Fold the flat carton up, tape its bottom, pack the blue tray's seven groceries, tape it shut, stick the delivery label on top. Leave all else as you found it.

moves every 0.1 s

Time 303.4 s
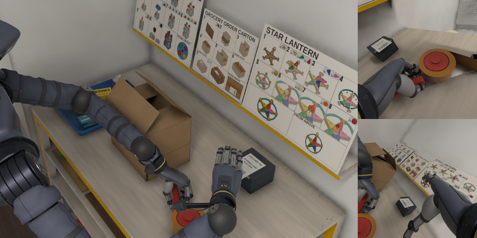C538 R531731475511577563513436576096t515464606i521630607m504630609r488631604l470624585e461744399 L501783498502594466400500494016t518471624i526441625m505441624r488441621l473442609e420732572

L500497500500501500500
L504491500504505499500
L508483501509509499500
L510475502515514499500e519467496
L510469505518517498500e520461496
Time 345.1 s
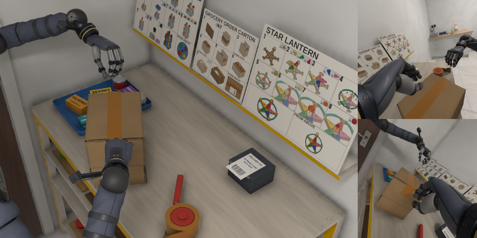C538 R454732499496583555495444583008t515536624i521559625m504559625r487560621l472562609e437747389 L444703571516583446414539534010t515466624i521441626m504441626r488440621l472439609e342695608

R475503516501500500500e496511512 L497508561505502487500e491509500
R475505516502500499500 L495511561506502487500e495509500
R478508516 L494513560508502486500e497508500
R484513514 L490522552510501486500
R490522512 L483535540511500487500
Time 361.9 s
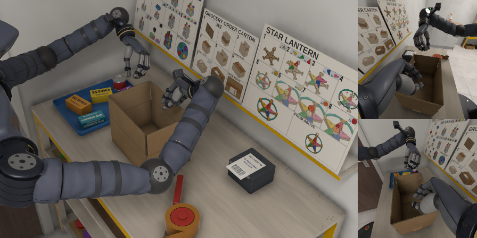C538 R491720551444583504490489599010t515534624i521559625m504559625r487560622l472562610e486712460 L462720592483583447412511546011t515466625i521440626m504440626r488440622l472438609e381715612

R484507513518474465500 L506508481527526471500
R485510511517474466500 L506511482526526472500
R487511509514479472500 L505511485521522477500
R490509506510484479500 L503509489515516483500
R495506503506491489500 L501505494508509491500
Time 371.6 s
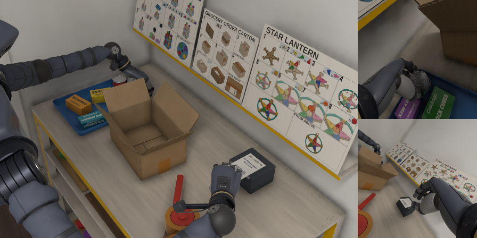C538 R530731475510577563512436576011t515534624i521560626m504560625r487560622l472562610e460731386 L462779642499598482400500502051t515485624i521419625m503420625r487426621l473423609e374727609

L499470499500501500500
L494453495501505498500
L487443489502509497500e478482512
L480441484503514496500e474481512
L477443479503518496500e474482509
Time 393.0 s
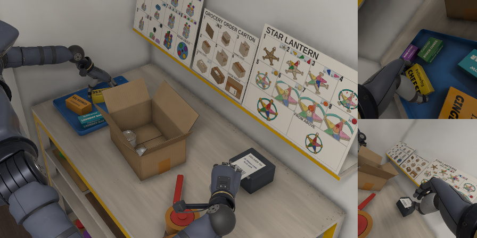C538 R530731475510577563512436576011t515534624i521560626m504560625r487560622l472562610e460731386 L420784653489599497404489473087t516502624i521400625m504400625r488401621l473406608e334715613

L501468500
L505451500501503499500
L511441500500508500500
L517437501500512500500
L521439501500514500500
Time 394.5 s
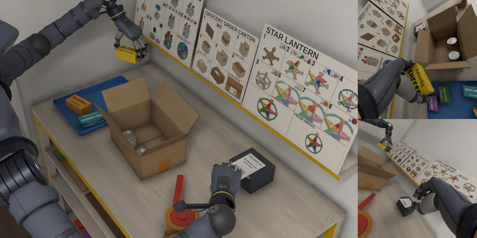C538 R530731474510577563512436576011t515534624i521560626m504560625r487560622l472562610e460731386 L455720631491599505413490548087t515502624i521401625m504400625r488401621l473406608e376705615

L523511441500521500500
L522512440500521500500
L521512440499521500500
L520511442499520500500
L517510452500517500500
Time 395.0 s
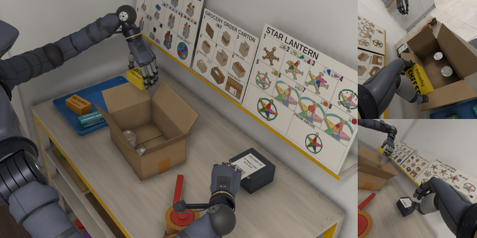C538 R530731475510577563512436576011t515534624i521560626m504560625r487560622l472562610e460731386 L468727596494599509441489580087t515502624i521401625m504400625r488401621l473406608e390712609

L513508465500513500500
L507503481
L501500494499502500500
hold
hold
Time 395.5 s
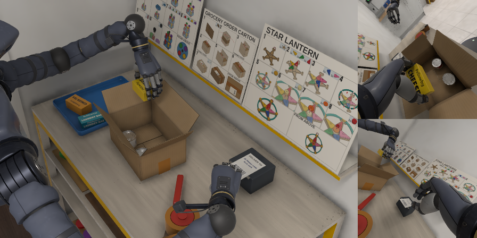C538 R530731475510577563512436576011t515534624i521560626m504560625r487560622l472562610e460731386 L471729586495599509452489587087t515502624i521401625m504400625r488401621l473406608e395713606

Lm501505501r499505501
hold
L500507500
L499519500
L499534500e489514501
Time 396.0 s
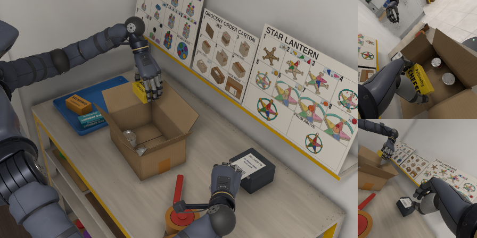C538 R530731474510577563512436576011t515534624i521560626m504560625r487560622l472562610e460731386 L471733586494599509451489587087t515502624i521401625m504400626r487401622l473406608e394715606

L499547500
L499555500
L500557500
L500556500500500499500
L500556500
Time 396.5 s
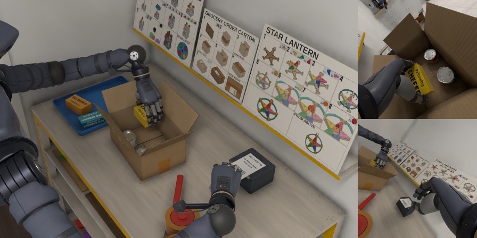C538 R530731475510577563512436576011t515534624i521560626m504560625r487560622l472562610e460731386 L471762586495599509451490587087t515502624i521401625m504400626r487401622l473406608e389727604

L499551500
L499542500
L500530500i500511502m500505500r501504501
L500519499
L500511499t499490501i500505501m500503500r500502500l500499500
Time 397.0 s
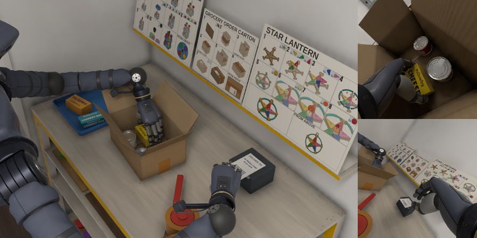C538 R530731475510577563512436576011t515534624i521560626m504560625r487560622l472562610e460731386 L471783586495599509451490587087t515502624i521400625m504400626r488401622l473406608e387735600

Lt500501500i499500500m500500501r499500500l500499500
Lt500502500i500499500m500498500r499499500
Lt500502500i500497500m500497500r500497500l500498499
Lt500503500i500499501m500496500r500496500l500496498
Lt500507499i500498500m500496500r500495500l500492496
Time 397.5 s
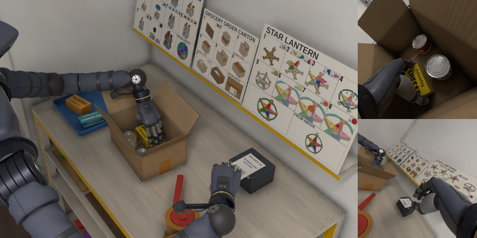C538 R530731474510577563512436576011t515534624i521560626m504560625r487560622l472562610e460731386 L471784586495599509451490587096t515507624i521395625m504397626r487398622l473405607e387735599

Li500498499r500498500
Lm500501500l499493497
Lt500500501m500501499
Lt500498501
hold
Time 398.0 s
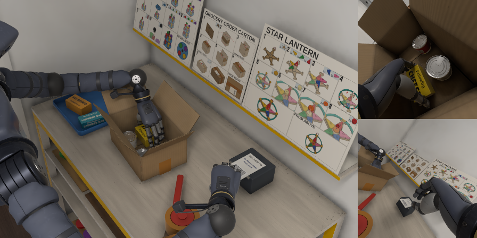C538 R530731474510577563512436576011t515534624i521560626m504560625r487560622l472562610e460731386 L471783586496600509451490587096t515513623i521396625m504396625r487396622l473398604e387735599

Li500500501m500501500r501502500l500501501
Lt500491503i500504502m500503501r501505500l500503502
L499495500t500485504i500508503m500505501
L500484500t500483504i500508503r500503500
L501466500t501487503i500507502m500504500r500502500l500501501
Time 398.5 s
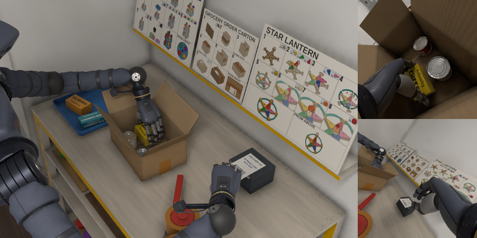C538 R530731475510577563512436576011t515534624i521560626m504560625r487560622l472562610e460731386 L471779586495599509451490587095t515508624i522396625m504400626r488401622l473401605e387734600

L501449500t501493502m500502500r500503500l500502501
L500439500t501495502i499506502m500501500e506475511
L500435500t501496501i499505501m500499500e508472511
L499434502500499501500t500496501i499504501
L498435505500497502500t500498501i500502501
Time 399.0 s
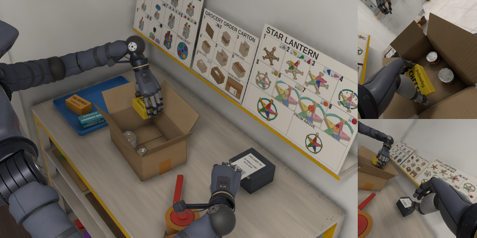C538 R530731475510577563512436576011t515534624i521560626m504560625r487560622l472562610e460731386 L471746587495599509450489586095t515509624i521399625m504401626r488403622l473403606e390722605

L495442516501490506500t500488503i500507502m500502500r500502500
L488456532503480511500t500472504i500516503m500507500r500504500
L483469545504472514500t501455502i499524503m500511500r500506501
L482481551504468516500t501460498i499518501m500511500
L483488550504467516500t500520496i500483496m500497499r500497500
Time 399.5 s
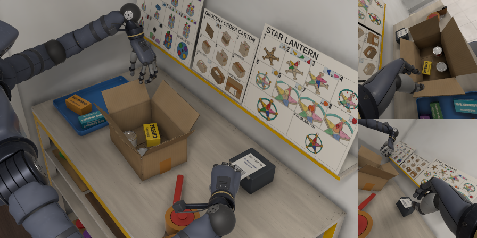C538 R530730475510577563512436576011t515534624i521560626m504560625r487560622l472562610e460731386 L463727607468595506422470556033t516467626i520426629m504412626r488409622l473403606e391708610

L484490546505467514500t499532497i501480496e495478507
L486491543506467513500t499505498i501508496m500518500r499518499l501525503e493476506
L490494530505476509500t500493498i501512498m500517500r500517500l500517503e495482504
L496498513502490503500t500497499i500504498m500506500r500506499l500504501
Lt500516499i500483499m500485499r500486500l499484497
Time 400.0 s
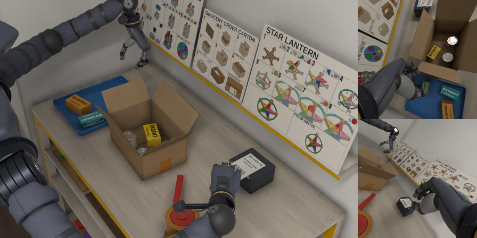C538 R530731475510577563512436576011t515534624i521560626m504560625r487560622l472562610e460731386 L457724622453588495413455519052t515486625i521419626m504419626r488418622l473416610e389698612

Lt500518500i500482500m500482500r500483500l499484497
Li500488500
Ll500496499
L496502505500502499500t500506500i500495500m500494500r500494500l500496498
L489506516499506496500t500506500l500496498
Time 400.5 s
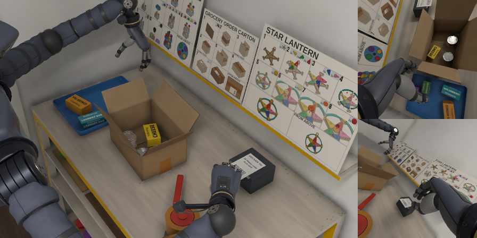C538 R530731474510577563512436576011t515534624i521560626m504560625r487560622l472562610e460731386 L456724623455589497413456522088t515504625i521401626m504402626r487401622l472403606e388699612

L481510528497511493500
L473515539497516491500
L469523543496519488500
L470531540496522486500
L476541529496523486500
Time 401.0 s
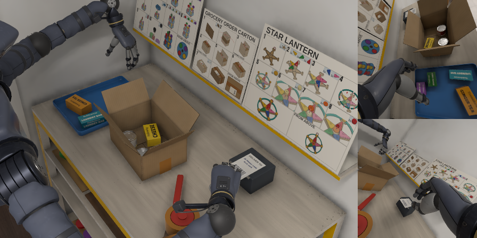C538 R530730475510577563512436576011t515534624i521560626m504560625r487560622l472562610e460731386 L443737644474597502418477553093t515508624i521400626m504399626r487399622l472400605e376703616

L485551513496523486500
L494557499496522487500
L500558489497520488500
L503552485498517490500e497523494
L502542487498513492500e500517495
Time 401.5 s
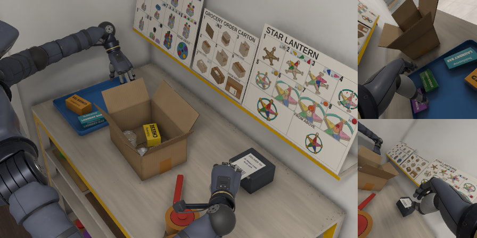C538 R530731475510577563512436576011t515534624i521560626m504560625r487560622l472562610e460731386 L442766641496600501440497580093t515508624i521400626m504399626r487399622l472400605e371717614

L501528491498509494500e502511496
L501513495
hold
hold
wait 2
L500499501
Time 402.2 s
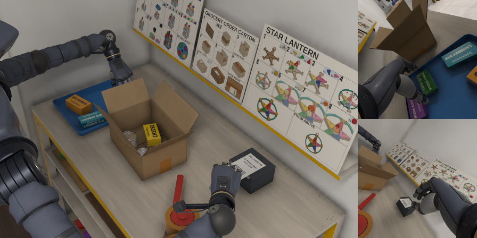C538 R530731475510577563512436576011t515534624i521560626m504560625r487560622l472562610e460731386 L442771639500600500444500583093t515508624i521400626m504399626r487399622l472400605e372720613

hold
hold
L500515499
L501531498
L501534498
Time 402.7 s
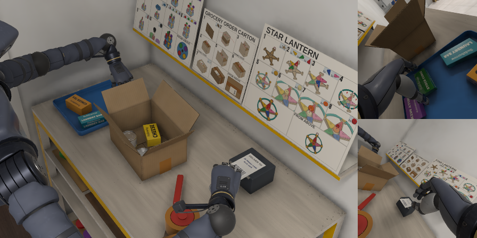C538 R530731474510577563512436576011t515534624i521560626m504560625r487560622l472562610e460731386 L442777639500600500444500583093t515508624i521400626m504399626r487399622l472400605e373722611

L501527499
L499515500
hold
Li500500499
Lt500496500i500497499m500504500r500503499l500504502
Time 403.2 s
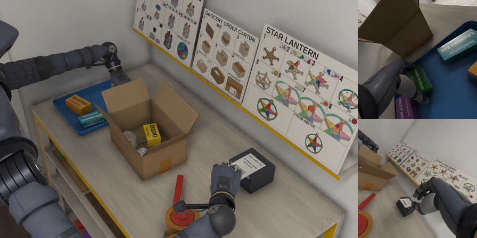C538 R530731474510577563512436576011t515534624i521560626m504560625r487560622l472562610e460731386 L442785639500600500444500583093t515508624i521399626m504399626r487399622l472400605e375724610

hold
Lt500496500m500504500r500504500l500504502
Lt500496500m500504500r500506500l500504502
Lt500496500m500504500l500504502
Lt500496500m500504500r500505500l500504502
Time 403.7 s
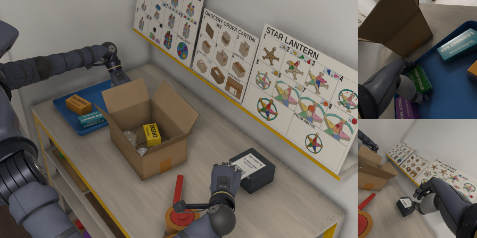C538 R530731474510577563512436576011t515534624i521560626m504560625r487560622l472562610e460731386 L442785639500600500444500583085t515501625i521396625m504405626r487406621l472407608e375724610

Lt500496500m500499500r500505500l500504501
Lt500496500r500505500l500505501
Lt500495501i500505502m500501500r500499500l500496499
Lt500489501i500508503m500505500
Lt500483501i500511503m500506500
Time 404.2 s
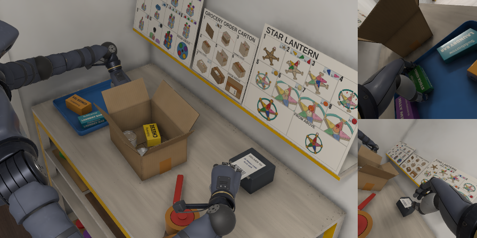C538 R530731475510577563512436576011t515534624i521560626m504560625r487560622l472562610e460731386 L442785639500600500444500583080t516497625i521399626m504406626r487407621l472407608e375724610

Lt500484500r500503500
Li500505501m500506500r500504500
Li499506501
Lr500502500
L500498500t501484500m500503499r500499500
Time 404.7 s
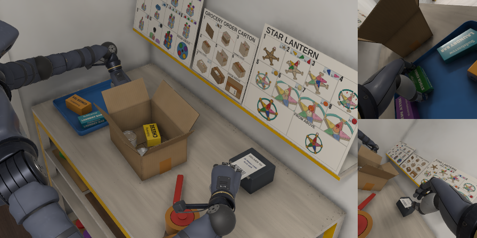C538 R530731474510577563512436576011t515534624i521560626m504560625r487560622l472562610e460731386 L442785639500600500444500583077t515497625i521402627m504409626r487409621l472406607e375724610

L500485500
L500469499
L496453495501500499500
L491443489501501498500e470484512
L486439484500502497500e465482511
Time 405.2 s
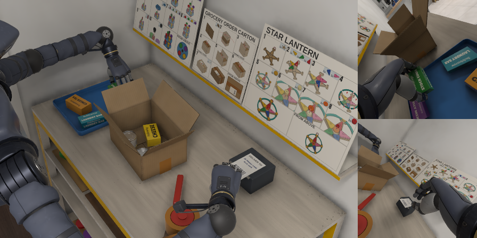C538 R530731475510577563512436576011t515534624i521560626m504560625r487560622l472562610e460731386 L440763636502600501445500584077t515497625i521402627m504408625r487408621l472406607e366719614

L483440481500502496500
L484441480500502496500
L486442479500503496500
L494445473500503497500t501483500i500503501r500501500
L503452466499503498500
